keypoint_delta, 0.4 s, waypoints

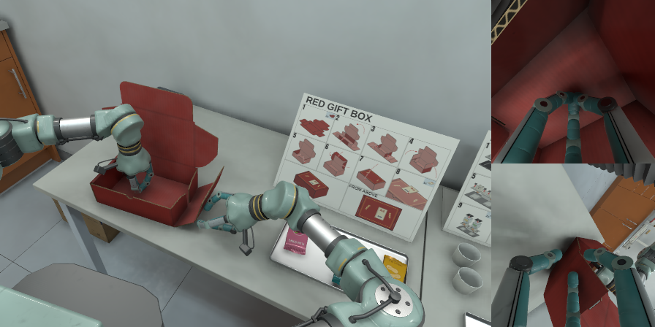R -55 675 527, -76 60 25, -59 -79 12, 40, tips 0 -28 147, 24 14 146, -24 14 147. L -274 729 677, 1 100 1, -89 0 45, 0, tips 0 7 146, 5 -2 146, -5 -2 146. Base. Camera 746, 4 67 74, 100 -6 0

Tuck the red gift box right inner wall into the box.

R450501513480476525486461504i500500500m499500500 L499516499456500519542500476t500470478i463520463m537520463
